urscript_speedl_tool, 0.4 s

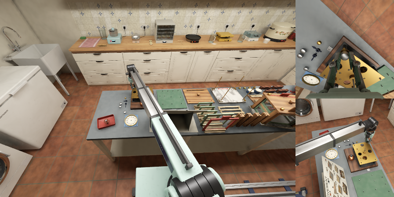R -154 789 890, 0 100 0, 72 0 69, 23. Base. Head -2 48. Camera 900, 0 74 67, 100 0 0

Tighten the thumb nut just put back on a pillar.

speedl(in_tool([0.000, 0.000, 0.000, 0.00, 0.00, 0.21]), a=5)
rq_move(154)
set_base([0.000, 0.000, 0.000])
set_head([0.00, 0.00])
